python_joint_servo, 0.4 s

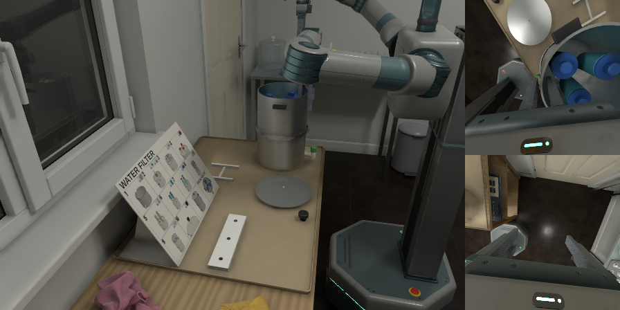R joints 130 66 -108 98 -71 106 -147, 526 -470 404, 0 0 -100, 0 -100 0, 128. L joints 103 35 -91 129 -77 89 -16, 444 117 264, 0 0 -100, 94 -35 0, 22. Torso joints 704. Base. Camera 363 1464 790, 24 -84 -48, -97 -25 -3
right.servo_j([2.268, 1.144, -1.890, 1.716, -1.245, 1.845, -2.570])
right.gripper.move(0.128)
left.servo_j([1.806, 0.604, -1.581, 2.249, -1.346, 1.546, -0.283])
left.gripper.move(0.022)
torso.move(0.704)
base.move(0.000, 0.000, 0.000)

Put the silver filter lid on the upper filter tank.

right.servo_j([2.270, 1.144, -1.890, 1.715, -1.244, 1.847, -2.570])
left.servo_j([1.916, 0.607, -1.525, 2.195, -1.203, 1.600, -0.325])
